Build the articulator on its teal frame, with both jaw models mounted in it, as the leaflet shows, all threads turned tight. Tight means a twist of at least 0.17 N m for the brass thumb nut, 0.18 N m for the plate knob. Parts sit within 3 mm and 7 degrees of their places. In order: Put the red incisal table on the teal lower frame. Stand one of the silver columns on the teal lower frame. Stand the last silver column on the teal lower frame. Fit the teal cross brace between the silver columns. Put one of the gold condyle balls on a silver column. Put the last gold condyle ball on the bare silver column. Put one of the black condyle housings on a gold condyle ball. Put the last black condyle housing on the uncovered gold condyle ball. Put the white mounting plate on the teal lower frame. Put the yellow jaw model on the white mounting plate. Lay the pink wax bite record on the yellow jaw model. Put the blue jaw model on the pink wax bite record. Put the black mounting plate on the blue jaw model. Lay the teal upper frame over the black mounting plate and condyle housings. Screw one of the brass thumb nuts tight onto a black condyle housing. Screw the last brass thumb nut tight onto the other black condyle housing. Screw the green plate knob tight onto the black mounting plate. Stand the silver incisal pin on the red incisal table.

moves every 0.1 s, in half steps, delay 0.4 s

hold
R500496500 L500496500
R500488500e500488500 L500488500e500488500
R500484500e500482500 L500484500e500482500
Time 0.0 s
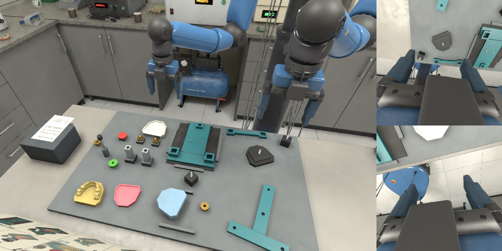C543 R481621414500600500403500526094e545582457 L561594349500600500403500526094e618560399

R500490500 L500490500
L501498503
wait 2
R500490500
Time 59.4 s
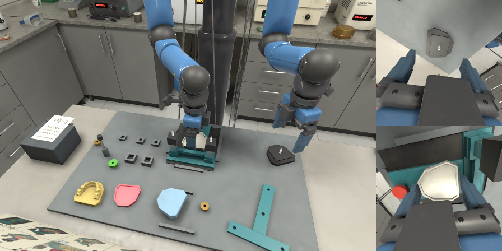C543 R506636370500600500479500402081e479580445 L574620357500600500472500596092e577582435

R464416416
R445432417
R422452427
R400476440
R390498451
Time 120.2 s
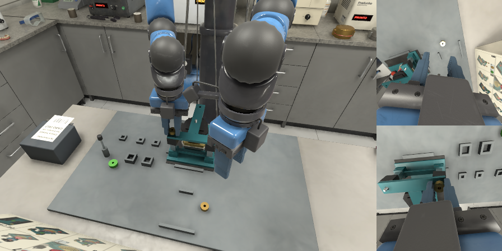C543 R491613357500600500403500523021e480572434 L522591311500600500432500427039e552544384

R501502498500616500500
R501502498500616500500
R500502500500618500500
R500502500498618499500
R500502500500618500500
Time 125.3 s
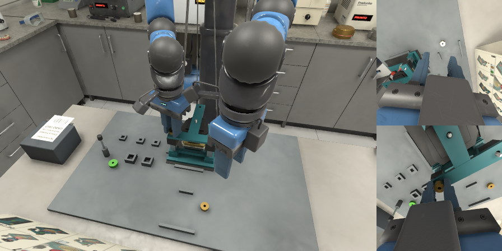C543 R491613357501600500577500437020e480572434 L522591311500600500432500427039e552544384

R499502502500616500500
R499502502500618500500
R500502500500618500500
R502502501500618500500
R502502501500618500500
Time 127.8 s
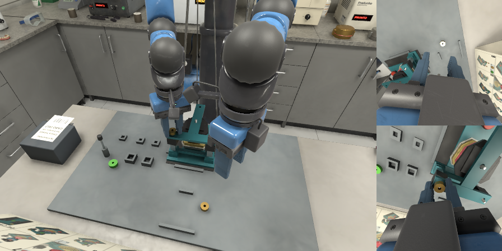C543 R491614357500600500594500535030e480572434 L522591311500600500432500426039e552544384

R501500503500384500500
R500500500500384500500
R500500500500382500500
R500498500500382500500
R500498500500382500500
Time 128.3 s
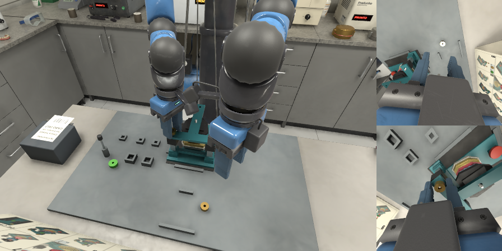C543 R491613357500600500557500582028e480572434 L522591311500600500432500426039e552544384

R500500500500382500500
R500500500500384500500
R499500502500384500500
R499500502500382500500
R502500501500382500500
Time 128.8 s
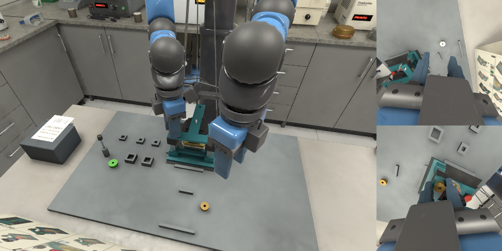C543 R491613357500600500451500587028e480572434 L522591311500600500432500426039e552544384

R502498501500384500500
R500498500500384500500
R500500500500382500500
R500500500500382500500
R500500500500382500500
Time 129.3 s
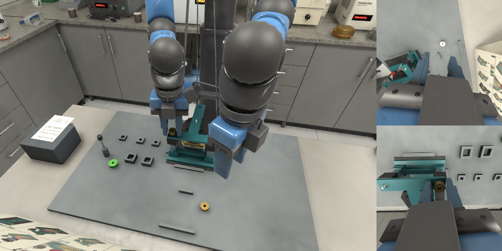C543 R491613357500600500400500494028e480572434 L522591311500600500432500426039e552544384

R500498500500382500500
R500498500499392502483
R499500502499434502500
R501500503500476500500
hold
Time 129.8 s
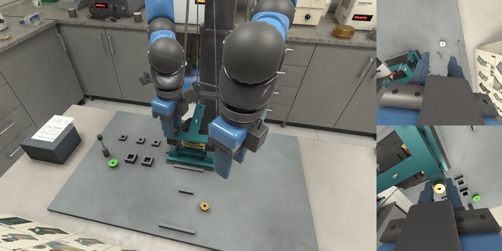C543 R491613357501600500462501407028e480572434 L522591311500600500432500426039e552544384

hold
hold
hold
hold
R500500500500546500500
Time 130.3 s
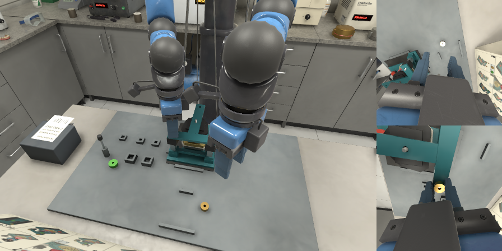C543 R491613357500600500514500401021e480572434 L522591311500600500432500426039e552544384

R500500500500592500500
R500500500500606500500
R500500500500608500500
R500500500500608500500
R500500500500608500500
R500500500500608500500
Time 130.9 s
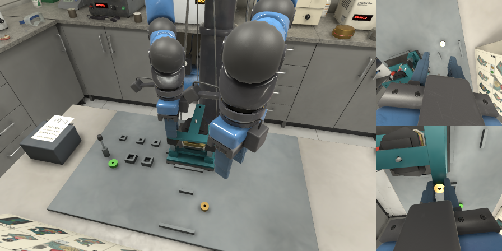C543 R491613357500600500479500402021e480572434 L522591311500600500432500426039e552544384

R500500500500608500500
R500500500500608500500
R500500500500608500500
R500500500500608500500
R500500500500608500500
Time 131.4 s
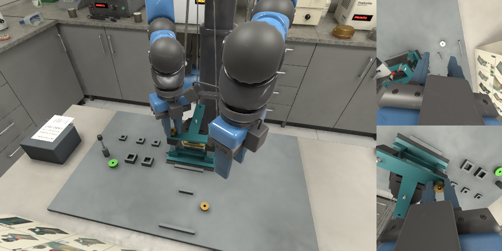C543 R491613357500600500406500467021e480572434 L522591311500600500432500426039e552544384

R502500501500608500500
R502500501500608500500
R502500501500610500500
R501500498500602500500
R501500498500564500500
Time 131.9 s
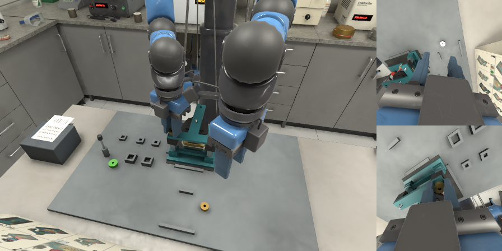C543 R490613357500600500423500564020e480572434 L522591311500600500432500427039e552544384

R500500500498524499500
R500500500
hold
R500500500500506500500
R500500500500536500500
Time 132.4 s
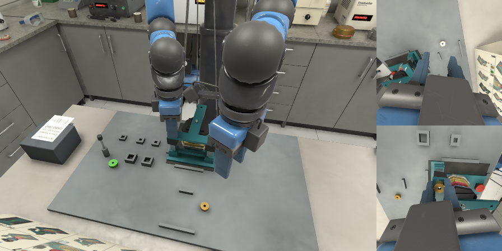C543 R491613357500600500500500600021e480572434 L522591311500600500432500426039e552544384

R500500500500564500500
R500500500500548500500
hold
hold
hold
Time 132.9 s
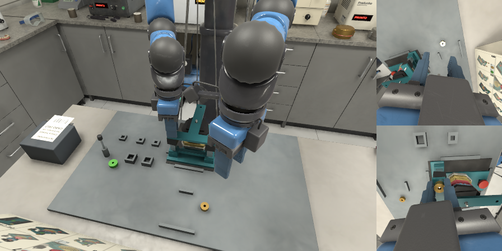C543 R491613357500600500514500599021e480572434 L522591311500600500432500426039e552544384

R500500500500538500500
R500500500500570500500
R500500500500552500500
hold
hold
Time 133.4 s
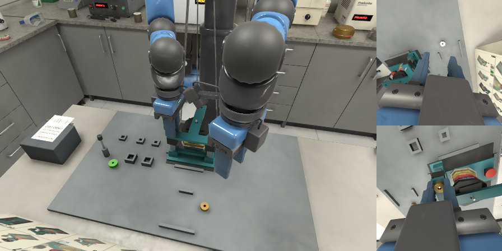C543 R491613357500600500534500594020e480572434 L522591311500600500432500426039e552544384

hold
R500500500500498500500
R500500500500494500500
hold
R500500500500498500500
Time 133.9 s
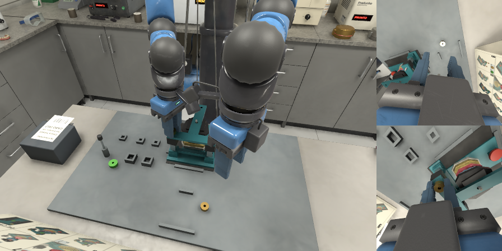C543 R491613357500600500563500578021e480572434 L522591311500600500432500426039e552544384

hold
hold
hold
R500500500500500500510
R500500500500500500507
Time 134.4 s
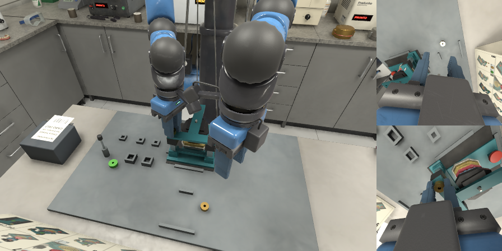C543 R491613357500600500560500580021e480572434 L522591311500600500432500426039e552544384

hold
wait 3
R500490500500496500500 L495506502
R500478500500490500500 L484520505
R489472499500466500500 L471538507
R471478495500428500500 L460554510
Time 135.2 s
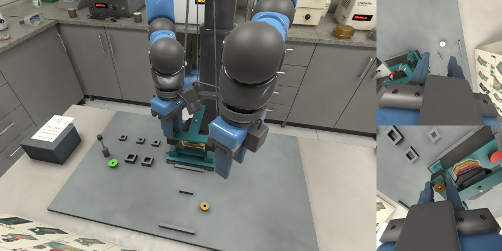C543 R491614357500600500560500580028e480572434 L522591311500600500432500426039e552544384

R456484492500406500500 L461552508
R448490490500398500500 L471538507
R447492489500396500516 L484520505
R448494490500396500500 L495506502500500500500
R450494491500398500500
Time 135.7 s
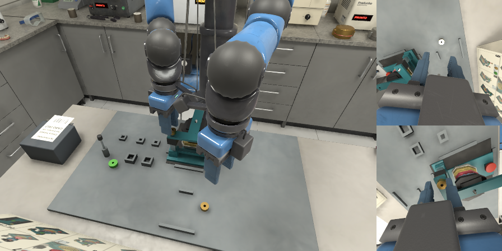C543 R488609356500600500534500594028e479571433 L517599312500600500432500426039e549543385

R449494493500396500500
R448496492499396502500 L502500501
R447498489499396502500
R447498489500396500500
R446496491500398500500
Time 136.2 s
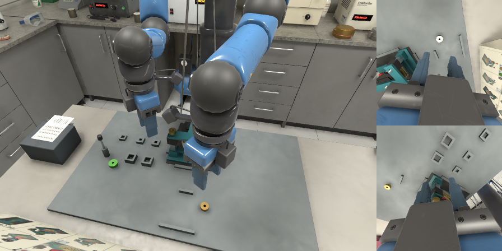C543 R473607353501600500441501581044e474570430 L512605313500600500432500426039e547542385

R446494491499396502500
R444494490499396502500
R446496491500400500500
R452496492500404500500
R464496494499420502500
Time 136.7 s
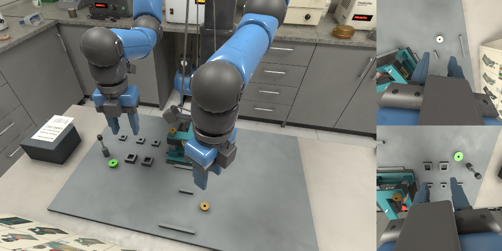C543 R459606350501600500400501496044e468568427 L513605313500600500432500426039e547542385

R480496496499446502500
R494498499500470500500
R500500500500488500500
hold
hold
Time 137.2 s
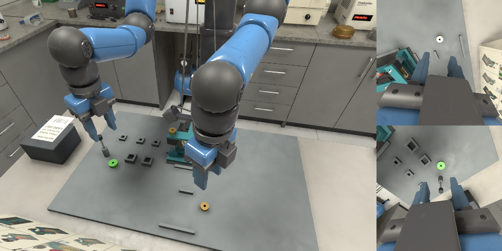C543 R445605348500600500441500419044e462565424 L513605313500600500432500426039e547542385

hold
R499502502 L500502500
R499514502e500516500 L500514500e500512500
R500528500e500532500 L500528500e500530500
R502542501e500542500 L500542500e500542500
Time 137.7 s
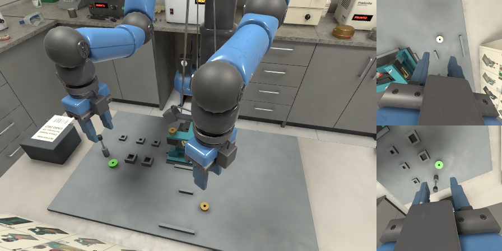C543 R444605347500600500453500412044e462564423 L513605313500600500432500426039e547542385

R500550500e501544503 L500550500e500542500
R500550500e501542503 L500548500e500540500
R500544500e500540500 L500544500e500538500
R500538500e500540500 L500538500e500540500
R502536501e500542500 L501538503e500542500
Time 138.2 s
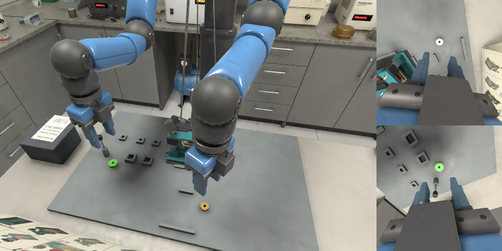C543 R444613348500600500453500412044e462570423 L513613313500600500432500426039e547548385

R502536501e500542500 L501538503e500542500
R500540500e500540500 L500540500e500540500
R500540500e500540500 L500538500e500540500
R499530502e500540500 L500530500e500540500
R499514502e499528497 L500516500e500530500
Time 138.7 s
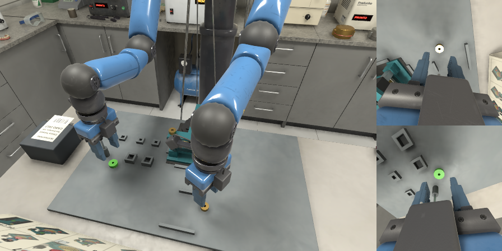C543 R444625348500600500453500412044e462582424 L513625313500600500432500426039e547559385

hold
hold
hold
hold
L500502500
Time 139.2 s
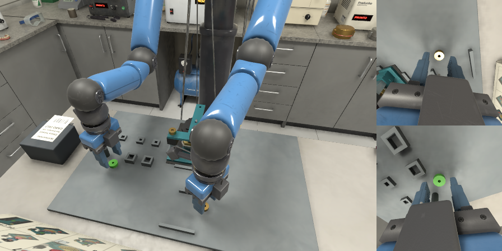C543 R444632348500600500453500412044e462592423 L513633313500600500432500426039e547570385

L500514500
L500524500
L501528503
L499526502498500499472
L500518500
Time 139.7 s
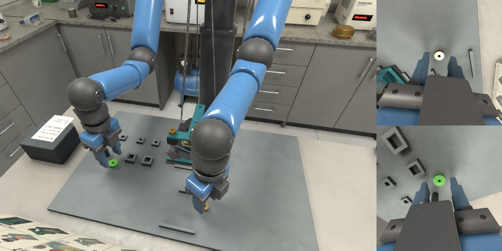C543 R444632348500600500453500412044e462592423 L513633313500600500432500426039e547570385

L500508500
hold
hold
hold
hold
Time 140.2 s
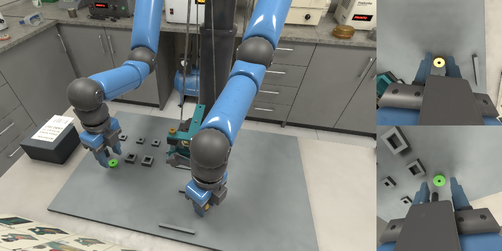C543 R444632348500600500453500412044e462592423 L513639313500600500432500426024e547569385

R500496500 L500498500
R500486500e500486500 L500486500e500484500
R500470500e502470501 L500470500e500468500
R502458501e500460500 L502456501e500460500
R501448503e501458498 L501448503e501462503
R501448503e501458498 L501450503e502462501
R500458500e500458500 L501458503e500460500
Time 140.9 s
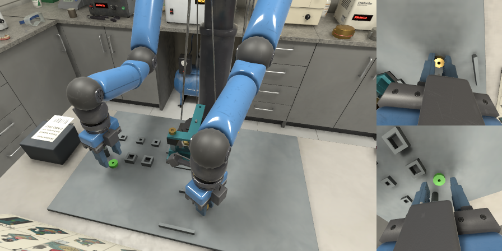C543 R444631348500600500453500412044e462591423 L513638313500600500432500426019e547568385

R500462500e500460500 L500460500e500458500
R500462500e500460500 L500462500e501458498
R500460500e500460500 L500460500e500458500
R500460500e500460500 L500458500e500460500
R501460503e500462500 L502460501e500460500
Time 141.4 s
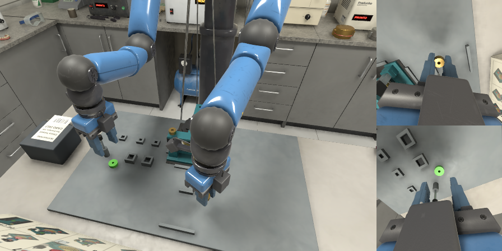C543 R444618348500600500453500412044e462579423 L513625313500600500432500426019e547557385

R501468503e501462503 L501468503e499458497
R500484500e501474503 L499484502e499468497
hold
L500500500
hold
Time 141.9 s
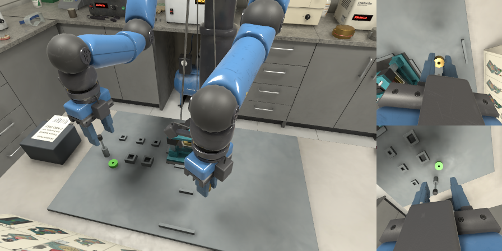C543 R444607348500600500453500412044e462568423 L513614313500600500432500426019e547545385

hold
R502500501 L501498503500496500500
R501516503 L504496514500482500500
R501536503 L508496527500466500500
R501558503 L513492546500446500500
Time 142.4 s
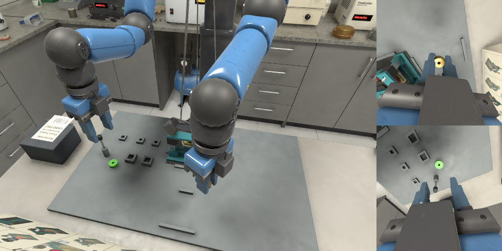C543 R444605347500600500453500412044e462565423 L512612313500600500432500426019e547542385

R499574502 L515490563500428500500
R499580502 L516490575500420500500
R501578503 L515488581502416501500
R502560501 L513490585502414501500
R500538500499500502500 L511496584503414499500
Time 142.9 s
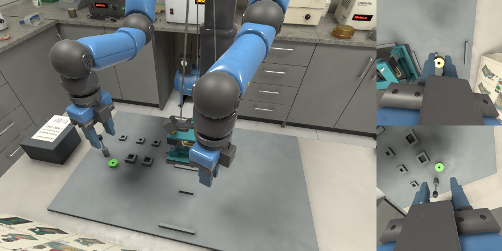C543 R444613348500600500453501412044e462566425 L514611319500600499453500412019e549551391

R500518500 L507500579503416499500
L506502572501422498500
L504504550500440500500
L502504526500460500500
L501500510503478499500
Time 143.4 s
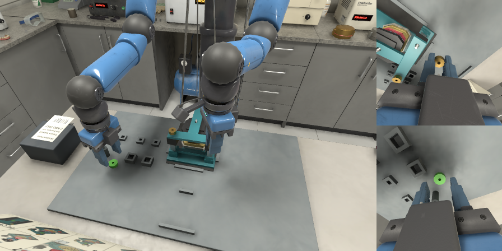C543 R444631348500600501453500412044e462566425 L518609341500600500531500405019e555567409

hold
L501500498500500500500
L500500500
hold
L496500498
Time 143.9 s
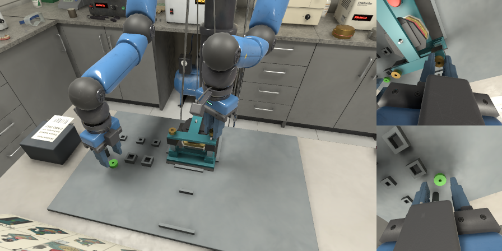C543 R444632348500600500453500412044e462566425 L519610352500600500572500431019e558573418

L494504494
L494504494
L497502496
L500504500
L500506500
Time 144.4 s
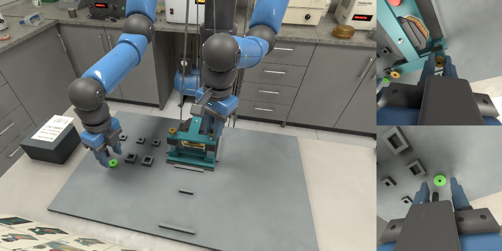C543 R444632348500600500453500412044e462566425 L519610352500600500572500431019e558572418

L500508500
L500508500
L502506501
hold
hold
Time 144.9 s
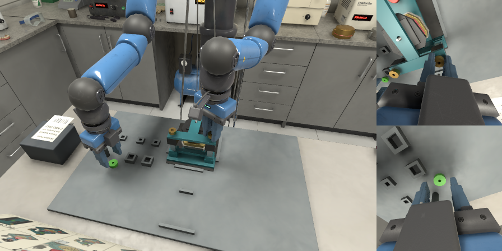C543 R444632348500600500453500412044e462566425 L518612351500600501572500431019e558572417

L500502500499550502500
L500502500499600502500
L500502500500616500500
L500502500500618500500
L500502500500620500500
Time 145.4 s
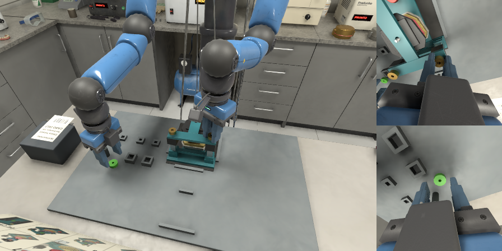C543 R444632348500600500453500412044e462566425 L518613351500600500572500431019e558572417

L500502500500620500500
L500502500500618500500
L500502500500618500500
L500502500500618500500
L500502500500620500500
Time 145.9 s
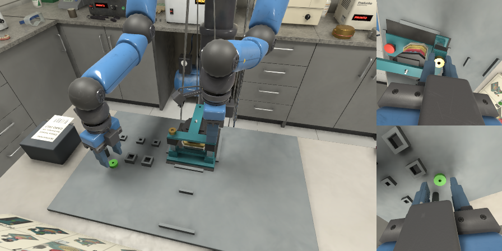C543 R444632348500600500453500412044e462566425 L518613351500600500477500403019e558572418

L500502500500620500500
L502502501500618500500
L502502501500618500500
L499502502500618500500
L499502502501618498500
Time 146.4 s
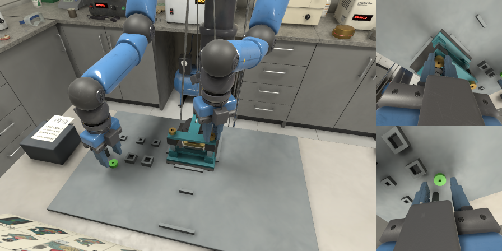C543 R444632348500600500453500412044e462566425 L518613351500600500402500478019e558572418

L502502501499620497500
L502502501500620500500
L502502501500620500500
L500502500500618500500
L500502500500618500500
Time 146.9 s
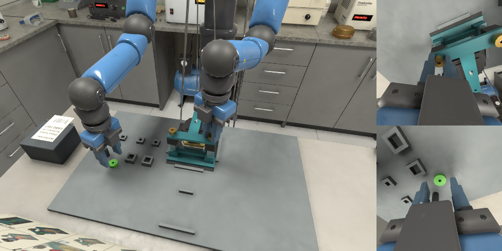C543 R444632348500600500453500412044e462566425 L518613351500600500437500578019e558572418

L502502501498618499500
L502502501498618499500
L500502500500620500500
L500502500500620500500
L500502500500618500500
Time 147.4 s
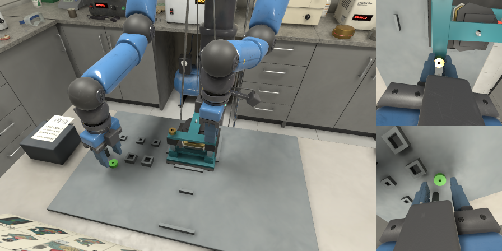C543 R444632348500600500453500412044e462566425 L518613351499600500544500590019e558572418

L500502500498610499510
L500502500498570499508
hold
L500502500500504500500
hold
